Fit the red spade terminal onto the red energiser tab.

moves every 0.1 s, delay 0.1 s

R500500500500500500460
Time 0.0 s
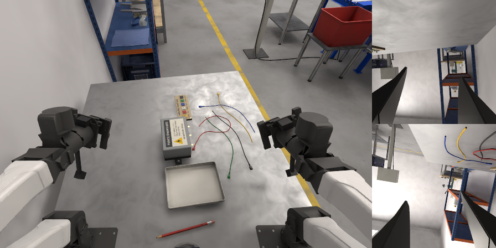C549 R573626356494533594409538481075 L424628354505545589403482514075

R492501501498493498460
R479501503496481495468
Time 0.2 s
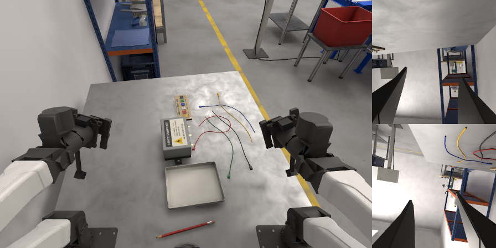C549 R573626356494533594409538481051 L424628354505545589403482514075

R468502505493471492500
R462503505492466491500
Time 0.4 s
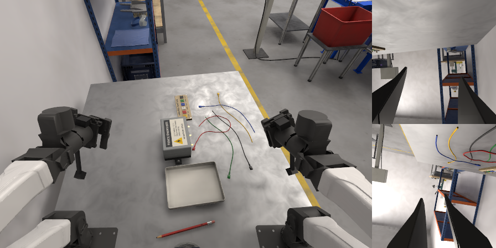C549 R568626357482536592414540468030 L424628354505545589403482514075

R461505505491464490500
R460505504491464490500
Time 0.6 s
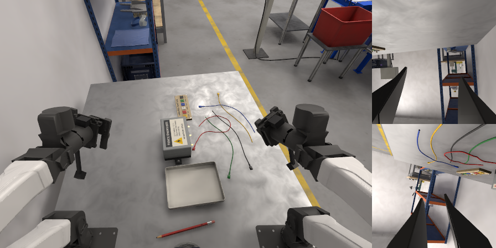C549 R561626358465542584426543448030 L424628354505545589403482514075

R461505503491464490500
R461505503491464491500
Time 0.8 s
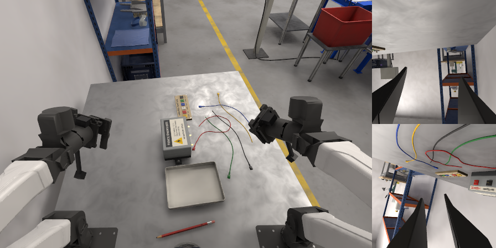C549 R554627359450549571443544430030 L424628354505545589403482514075

R462506503491463491500
R463506502491464490500
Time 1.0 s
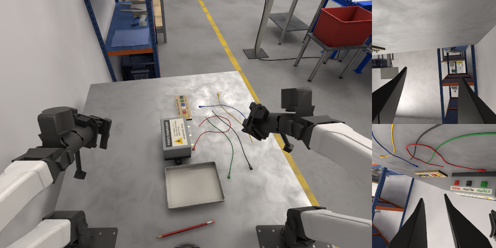C549 R547628360438556555464542417030 L424628354505545589403482514075

R463507501491464490500
R463507499491463490500
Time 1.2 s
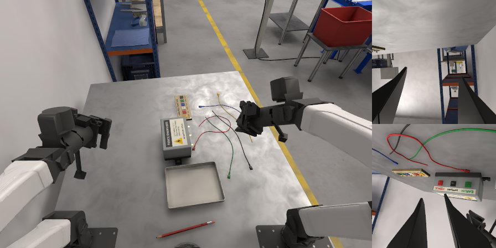C549 R540629361432563537487539409030 L424628354505545589403482514075

R463510497491463491500
R465512495491464491500
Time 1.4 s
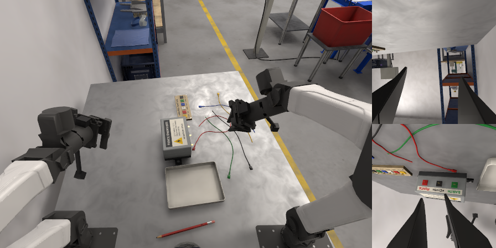C549 R533630361429569517511535407030 L424628354505545589403482514075

R467516492491463490500
R471520489491463490500
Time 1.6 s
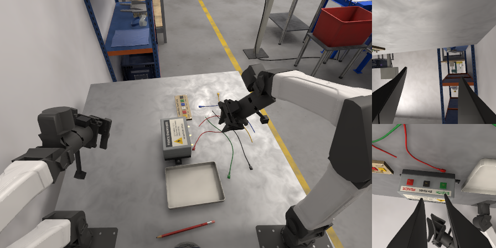C549 R527633360432573497534528410030 L424628354505545589403482514075

R475522487492469492500
R478523488494476493500
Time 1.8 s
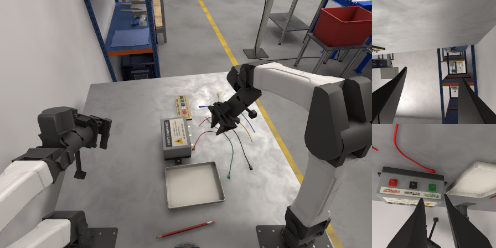C549 R521637358440577478556521420030 L424628354505545589403482514075

R485518491496485496500
R493510496
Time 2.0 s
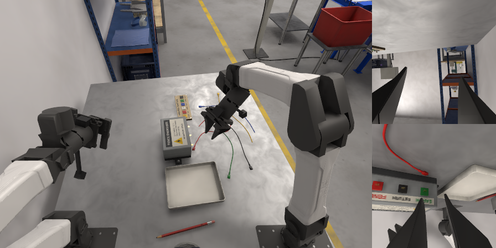C549 R517641356446578467567515427030 L424628354505545589403482514075

R498504499500497499500
hold
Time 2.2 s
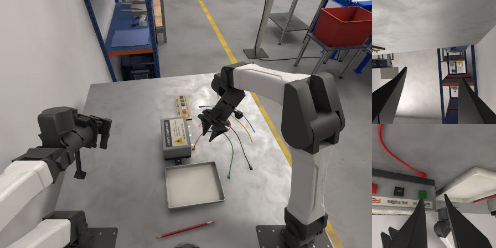C549 R516642355448577464570514430030 L424628354505545589403482514075

R500501500500499499490
R496505501499499500500
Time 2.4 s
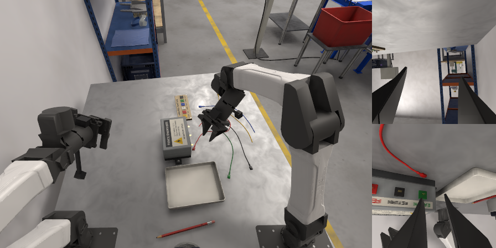C549 R516642355448578464570514430030 L424628354505545589403482514075

R490512503498498501500
R485518503497497501500
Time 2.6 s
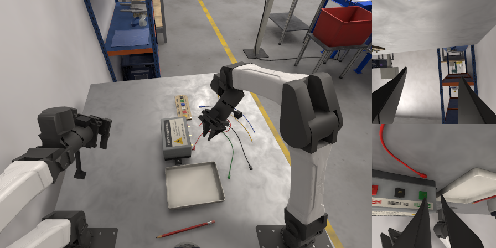C549 R515643355448577463570514430020 L424628354505545589403482514075

R482521503497496501500
R482522501497496501500
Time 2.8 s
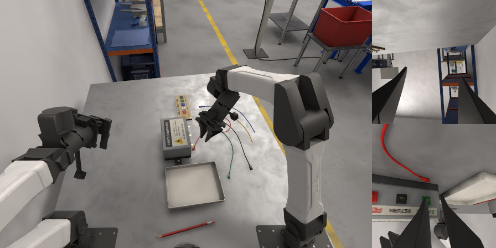C549 R512647356449576461572513431020 L424628354505545589403482514075

R482521498496496501500
R484517495
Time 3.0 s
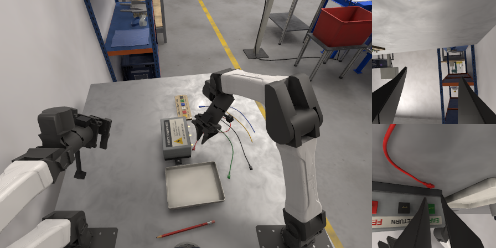C549 R509651356450576458573511433020 L424628354505545589403482514075

R487513495498498500500
R492508495
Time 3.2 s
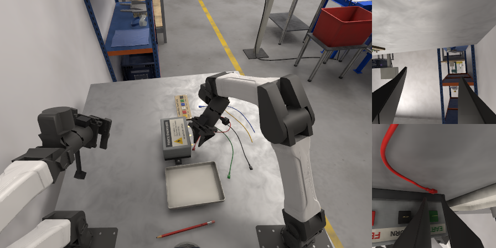C549 R507654355450575456574510434020 L424628354505545589403482514075

R496505497498500500500
hold
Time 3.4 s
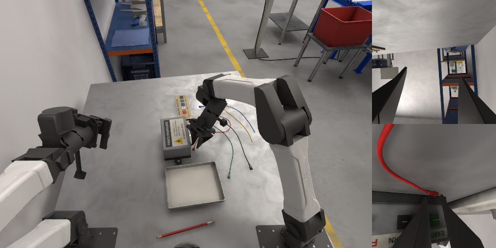C549 R505655354451575455575510434020 L424628354505545589403482514075

hold
hold
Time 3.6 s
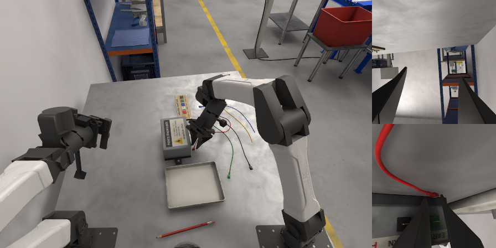C549 R505655354451574455575509434020 L424628354505545589403482514075

R497503497500499501500
R495505495500498503500
hold
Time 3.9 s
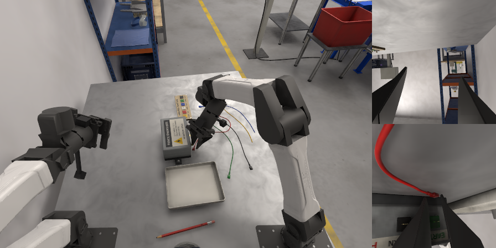C549 R505656354451574455575510435020 L424628354505545589403482514075

R497502498499498502500
R497502498499499501480
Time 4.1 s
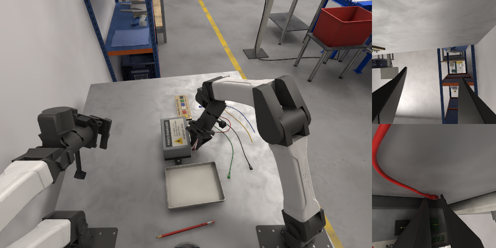C549 R505656354450574454576511435020 L424628354505545589403482514075

hold
hold
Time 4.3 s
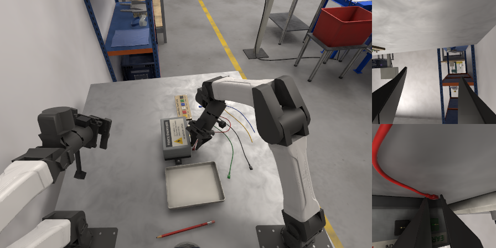C549 R505656353451574454576510436011 L424628354505545589403482514075

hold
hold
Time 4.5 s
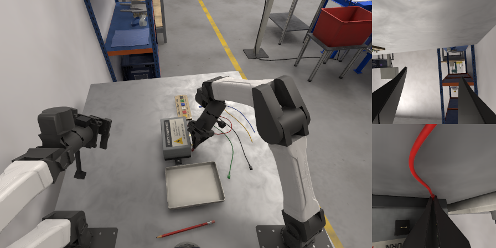C549 R504656353450574454576511436004 L424628354505545589403482514075

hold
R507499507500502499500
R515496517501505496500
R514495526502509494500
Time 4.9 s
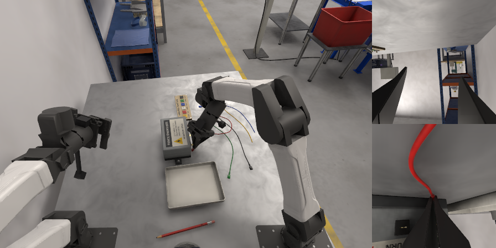C549 R505656354450574454575510435004 L424628354505545589403482514075

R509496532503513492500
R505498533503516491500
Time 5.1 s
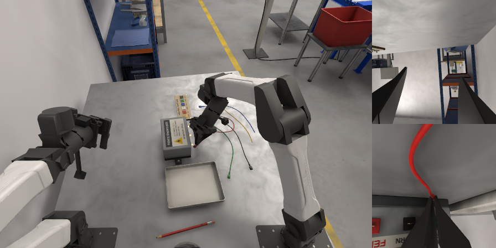C549 R508655359451576458572509432004 L424628354505545589403482514075

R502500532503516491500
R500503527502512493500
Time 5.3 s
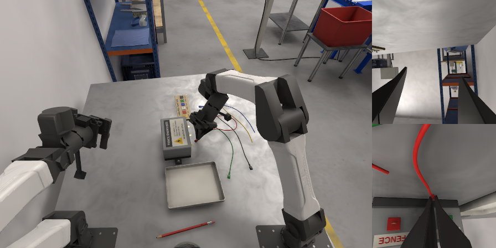C549 R509654365451579464566507425005 L424628354505545589403482514075

R499505521501508495525
R500504513501505497500
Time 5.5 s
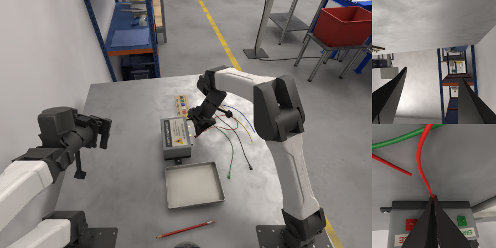C549 R509655370452582470559505420004 L424628354505545589403482514075

hold
R501502502
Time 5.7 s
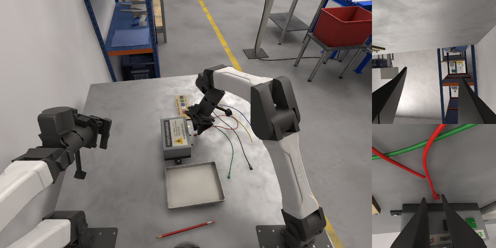C549 R508655373452583472557505418029 L424628354505545589403482514075

hold
R501501501
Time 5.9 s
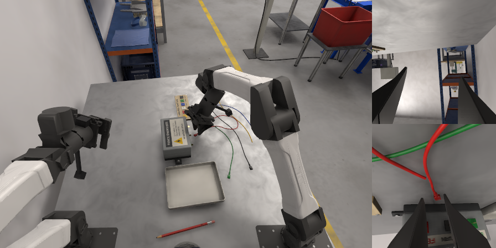C549 R508656373453583472556505418029 L424628354505545589403482514075

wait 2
R500501498500496498500
R498501495500493498500
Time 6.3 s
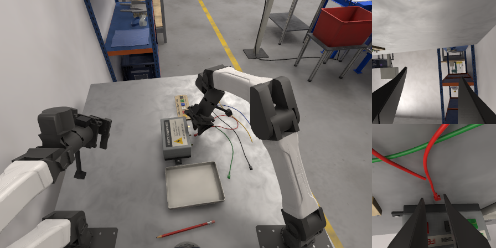C549 R508656373453583472556505418029 L424628354505545589403482514075

R498501495
R497501496
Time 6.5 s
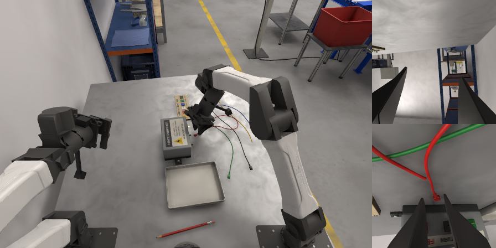C549 R508656372455584470560504420029 L424628354505545589403482514075

hold
hold
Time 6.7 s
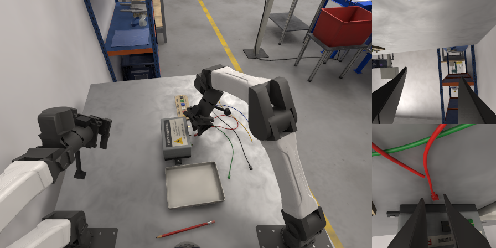C549 R507656372455584469561504421029 L424628354505545589403482514075

hold
R499502499501499500500
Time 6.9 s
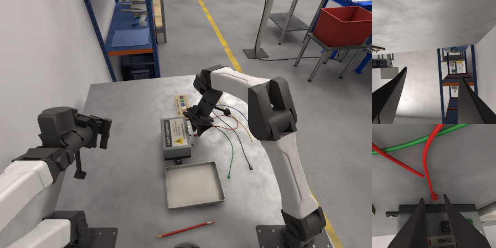C549 R507656371455584469561504421029 L424628354505545589403482514075

R498502498501499500472
R498501498
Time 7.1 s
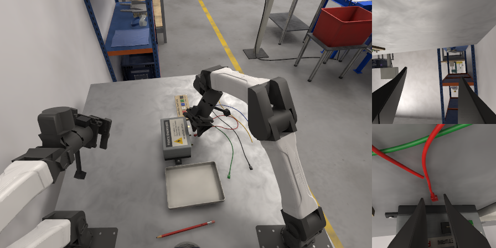C549 R507656371455584469562504421029 L424628354505545589403482514075

R499500499501499499500
hold
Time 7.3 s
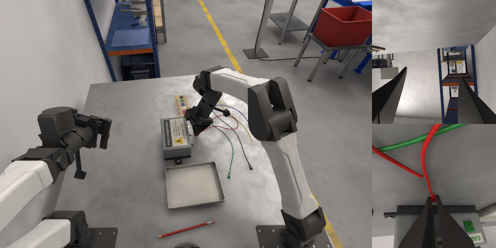C549 R507656371455584469562504422009 L424628354505545589403482514075

hold
hold
R503490502500509501500
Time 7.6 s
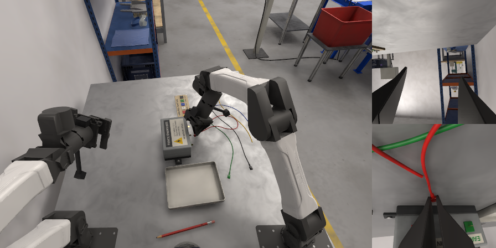C549 R507656371456584469562504422009 L424628354505545589403482514075

R505481504500519502500
R506477508500527502500
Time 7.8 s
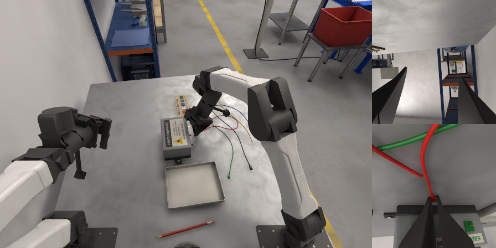C549 R507656371455584471559504420009 L424628354505545589403482514075

R506479513500530502500
R497485511500527502500
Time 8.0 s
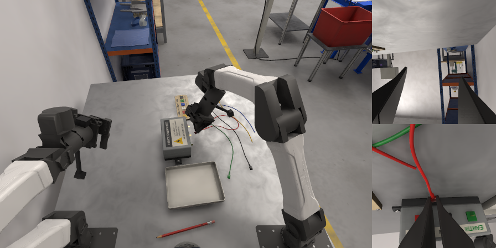C549 R508651372450584479545505411009 L424628354505545589403482514075

R489490507500522501500
R488496504500514501500
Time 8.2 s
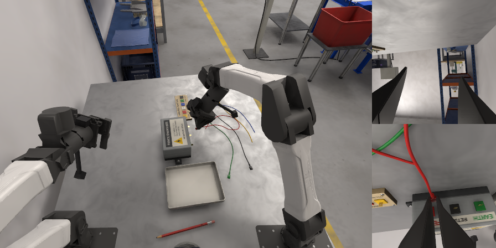C549 R508648374446583488529505404009 L424628354505545589403482514075

R490499502
R495500501500502500500
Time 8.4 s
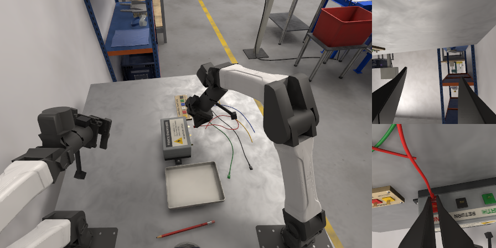C549 R506647375444583494518505402009 L424628354505545589403482514075

hold
hold
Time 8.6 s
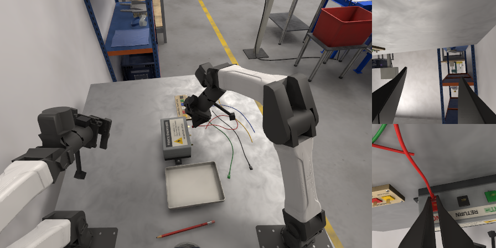C549 R504647375444583494517505402009 L424628354505545589403482514075

R500501500
hold
R498501499500501498500
